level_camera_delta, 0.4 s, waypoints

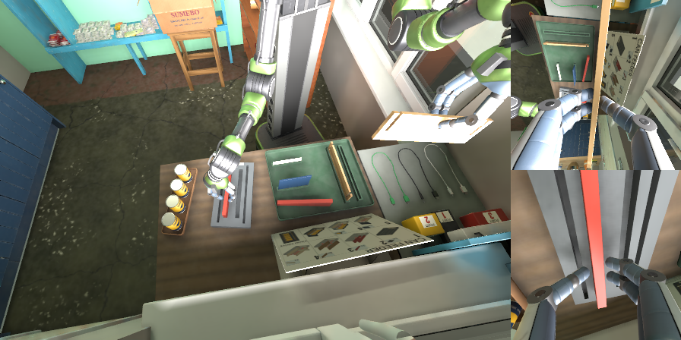R -158 875 313, 14 97 -21, 99 -15 -2, 23, tips 0 -18 144, 12 22 146, -12 22 147. L 370 386 300, -25 96 -13, 14 -10 -99, 3, tips 0 11 145, 12 -9 146, -12 -9 146. Base. Camera 1734, -3 90 44, 100 4 0

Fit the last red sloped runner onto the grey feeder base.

R550450500503473502502t500497501i500500501m500500501 L500500500501499500497t500490496i500510496m500510496 B500499500
